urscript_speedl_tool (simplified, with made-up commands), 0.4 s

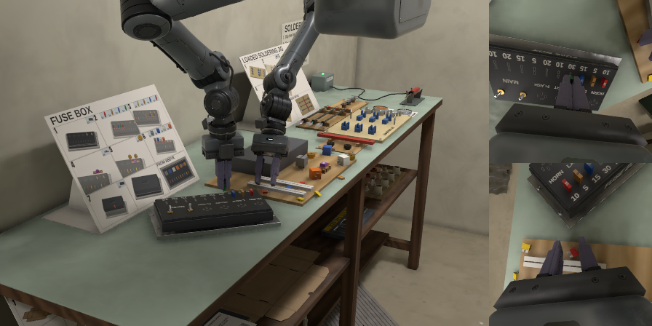R 62 602 1606, -15 83 -54, -97 0 26, 31. L -47 565 1486, 2 100 1, 96 -2 27, 5. Base. Camera 649, 0 33 95, 100 -1 0

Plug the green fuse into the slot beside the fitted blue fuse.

right: speedl(in_tool([-0.025, 0.002, 0.037, 0.00, 0.00, 0.00]), a=5)
right: rq_move(171)
left: speedl(in_tool([-0.003, 0.001, 0.038, -0.01, 0.00, -0.01]), a=5)
left: rq_move(255)
set_base([0.000, 0.000, 0.000])
